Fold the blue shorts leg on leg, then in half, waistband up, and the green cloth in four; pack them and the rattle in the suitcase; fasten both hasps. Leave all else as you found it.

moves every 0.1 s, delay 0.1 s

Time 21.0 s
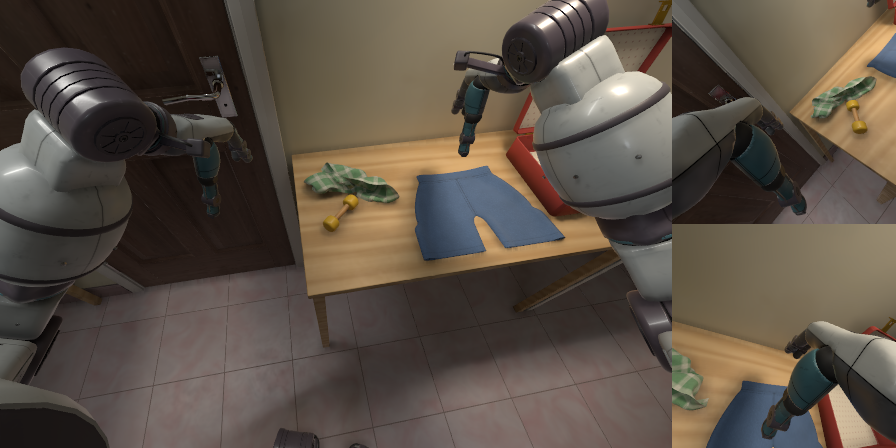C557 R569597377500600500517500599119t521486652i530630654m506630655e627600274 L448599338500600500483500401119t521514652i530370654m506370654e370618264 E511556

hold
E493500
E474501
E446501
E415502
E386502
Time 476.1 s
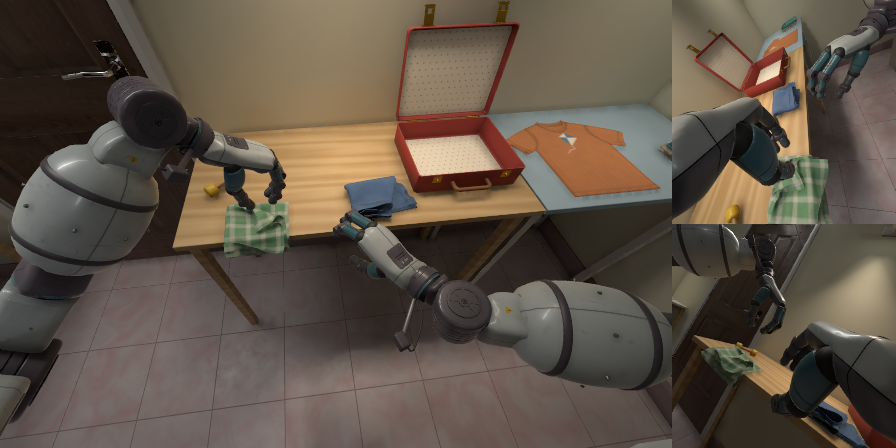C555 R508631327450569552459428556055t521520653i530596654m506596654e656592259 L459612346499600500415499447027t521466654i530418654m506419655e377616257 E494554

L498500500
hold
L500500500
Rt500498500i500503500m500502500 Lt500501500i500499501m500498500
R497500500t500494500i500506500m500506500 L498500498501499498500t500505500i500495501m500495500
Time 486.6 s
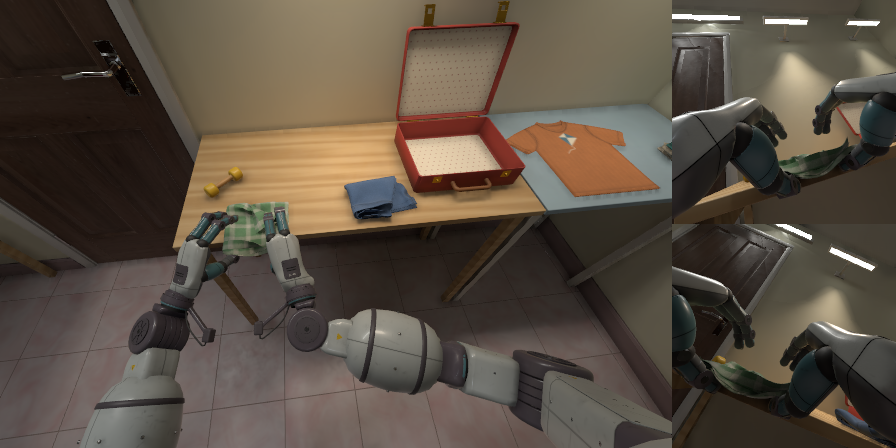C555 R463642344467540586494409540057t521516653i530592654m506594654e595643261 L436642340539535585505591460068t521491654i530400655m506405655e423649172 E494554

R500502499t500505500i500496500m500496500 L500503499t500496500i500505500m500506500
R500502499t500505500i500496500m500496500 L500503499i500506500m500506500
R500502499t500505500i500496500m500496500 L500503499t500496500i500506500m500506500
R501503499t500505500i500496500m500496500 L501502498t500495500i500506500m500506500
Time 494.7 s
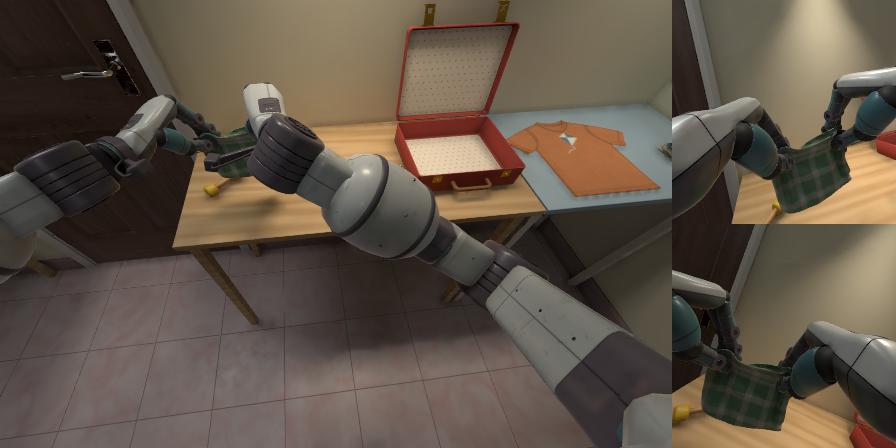C555 R460591373472580553489443581000t520547654i531565656m505564654e577621303 L433591369543571556511557419000t523456653i530436655m504441654e339572228 E494554

B501494500
B503486500
B505479500
B506474500
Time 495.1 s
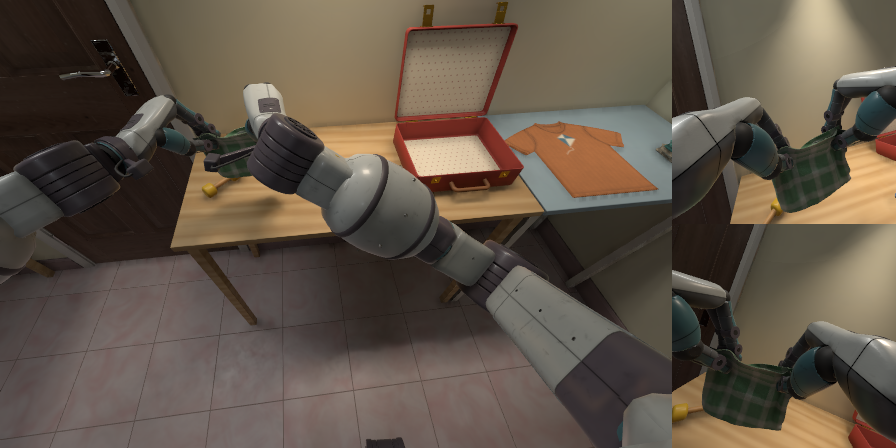C555 R460591373472580553489442581000t520547654i531565656m505564654e579621304 L433591370543571556511557419000t523456653i530436655m504441654e341572229 E494554

L502500501 B506472500
B505475500
B503482500
B502491500
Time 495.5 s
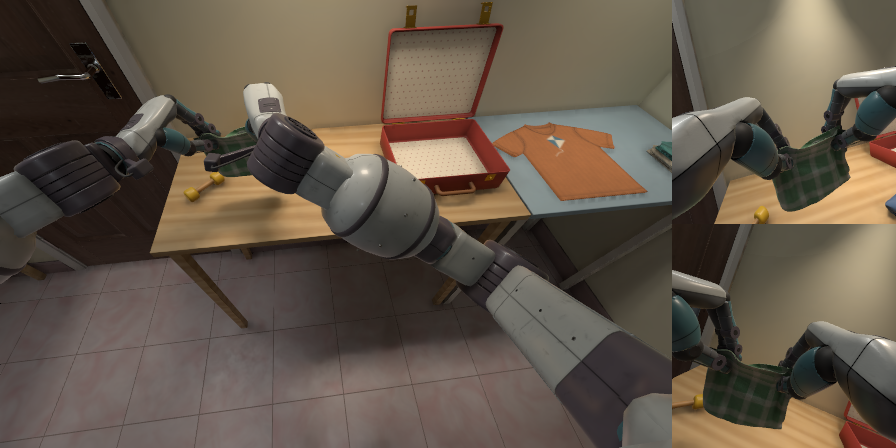C555 R460591373472580553489443581000t520547654i531565656m505564654e577621303 L433590369543571556511557419000t523456653i530436655m504441654e339572228 E494554

hold
hold
B500499500
B500497500
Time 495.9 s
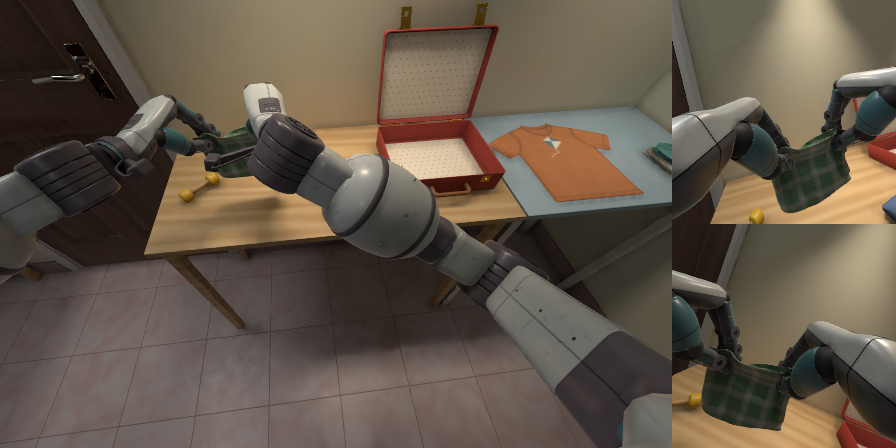C555 R460591373472580553489443581000t520547654i531565656m505564654e577621303 L433591369543571556511557419000t523456653i530436655m504441654e340572228 E494554

B501496500
B501495500
B501494500
B501493500
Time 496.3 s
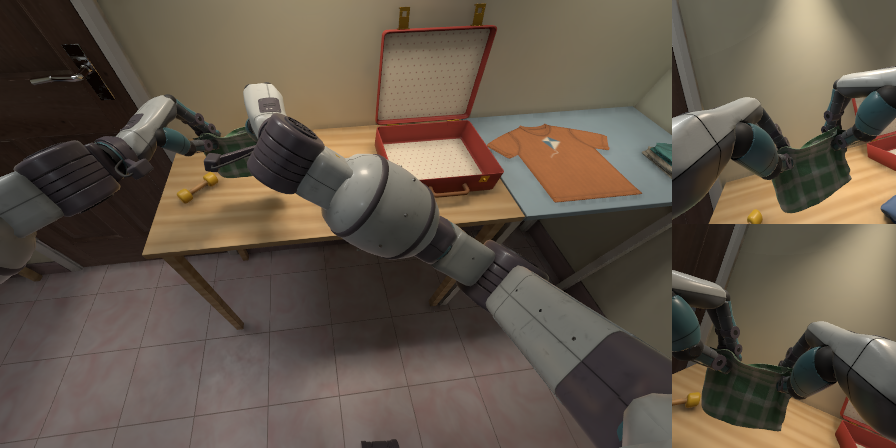C555 R460591373472580553489443581000t520547654i531565656m505564654e577621303 L433591369543571556511557419000t523456653i530436655m504441654e339572228 E494554

B502493500
B502492500
B502492500
B502491500
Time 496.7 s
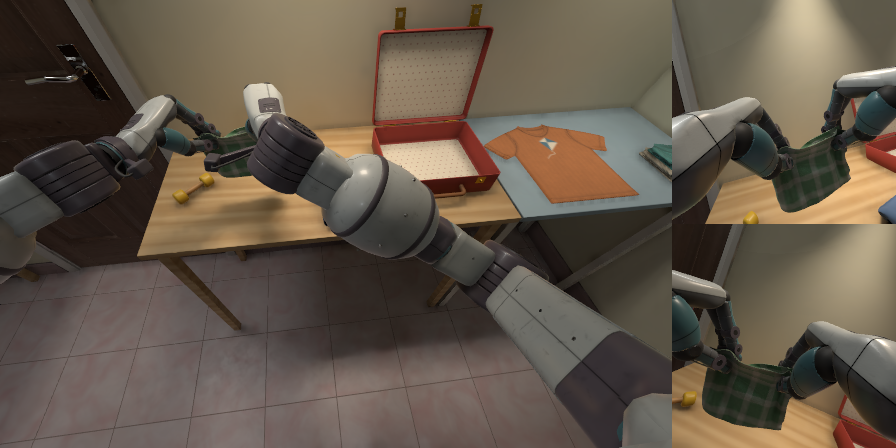C555 R460591373472580553489443581000t520547654i531565656m505564654e577621303 L433591369543571556511557419000t523456653i530436655m504441654e339572228 E494554

B502491500
B502490500
B502490500
B502490500
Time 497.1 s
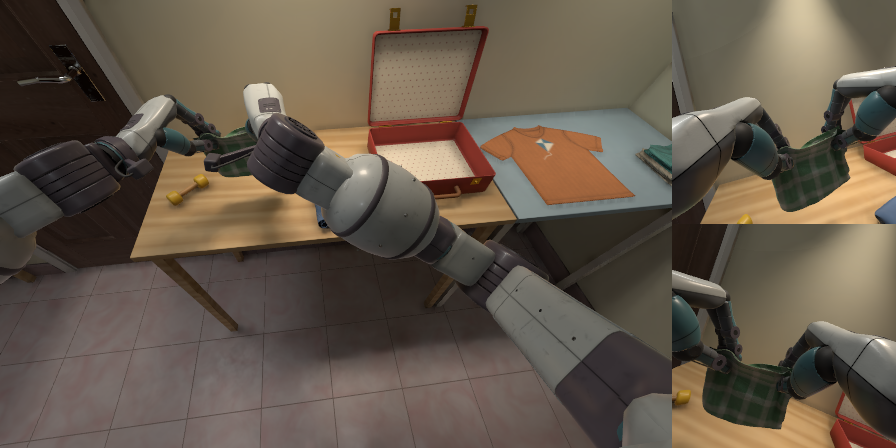C555 R460591373472580553489443581000t520547654i531565656m505564654e577621303 L433591369543571556511557419000t523456653i530436655m504441654e340572228 E494554

B502490500
B502489500
B502489500
B502489500
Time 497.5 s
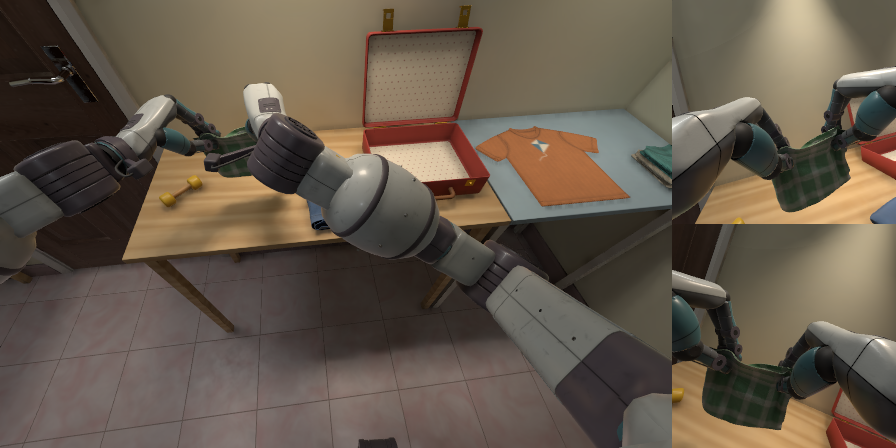C555 R460591373472580553489443581000t520547654i531565656m505564654e578621303 L433591369543571556511557419000t523456653i530436655m504441654e340572228 E494554

B502490500
B502490500
B502490500
B502491500
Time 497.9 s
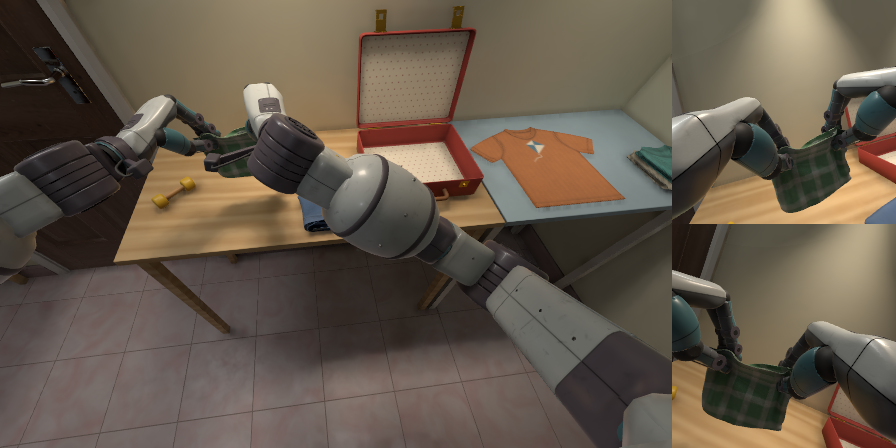C555 R460591373472580553489443581000t520547654i531565656m505564654e577621303 L433591369543571556511557419000t523456653i530436655m504441654e340572228 E494554

B502491500
B502491500
B502492500
B502493500
